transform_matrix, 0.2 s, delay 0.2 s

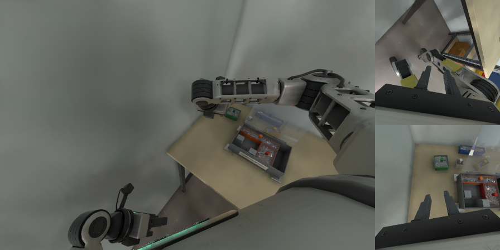R 444 -265 953, 27 -52 -81, -69 -69 21, 32. L 163 60 816, -9 -56 -82, -37 -75 55, 32. Base. Head -18 50. Camera 113 -24 1340, 61 -20 -77, -31 -95 0
right matrix: 0.667 -0.695 0.271 0.444 -0.506 -0.689 -0.519 -0.265 0.547 0.209 -0.811 0.953; gripper: 0.032
left matrix: 0.924 -0.373 -0.087 0.163 -0.354 -0.747 -0.563 0.060 0.145 0.551 -0.822 0.816; gripper: 0.032
base: 0.000 0.000 0.000
head: -0.314 0.877

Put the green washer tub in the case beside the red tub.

right matrix: 0.456 -0.811 0.367 0.476 -0.491 -0.573 -0.656 -0.342 0.742 0.119 -0.660 0.910
left matrix: 0.924 -0.372 -0.088 0.163 -0.354 -0.747 -0.563 0.060 0.144 0.551 -0.822 0.816
